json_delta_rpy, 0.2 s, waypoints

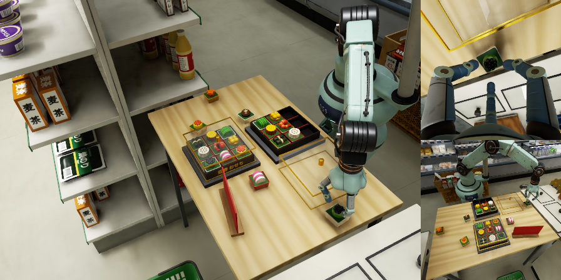R 389 478 77, 1 0 -100, -60 80 0, 51, tips 0 -34 147, 29 17 147, -29 17 146. Base. Camera 914 929 927, -25 -70 -67, -91 41 -10

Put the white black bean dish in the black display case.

{"arm": {"position": {"x": -0.7, "y": -2.1, "z": -12.0}, "rotation": {"roll": 0.1, "pitch": 0.0, "yaw": 0.0}, "thumb": {"thumb_x": 0.0, "thumb_y": 0.3, "thumb_z": 0.0}, "index": {"index_x": 0.3, "index_y": 0.2, "index_z": 0.1}, "middle": {"middle_x": 0.0, "middle_y": 0.1, "middle_z": -0.1}}}
